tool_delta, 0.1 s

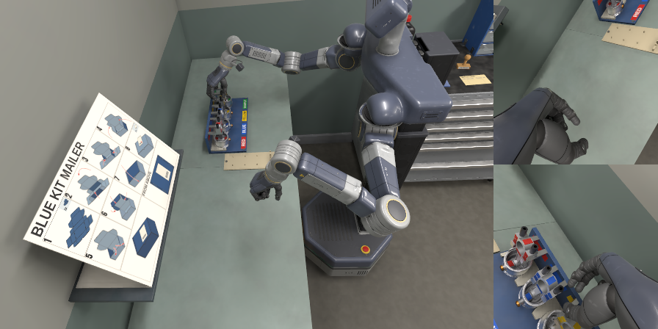R -208 891 1156, 0 100 0, -90 0 -44, 22, tips 15 28 125, 24 65 125, 6 66 126, -10 40 66, -21 39 60. L 3 833 556, 24 96 -11, 87 -26 -43, 12, tips 15 -27 124, 15 -65 125, 7 -43 74, -10 -40 66, -22 -39 60. Base. Camera 1074, -7 77 64, 100 9 0

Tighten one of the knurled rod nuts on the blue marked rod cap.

R509505503500500473499t499501500i500500501m500500500r500500500l500500500 L500500500500500500499t500500500i499500500m500500500r500500500l500500500 B500500500
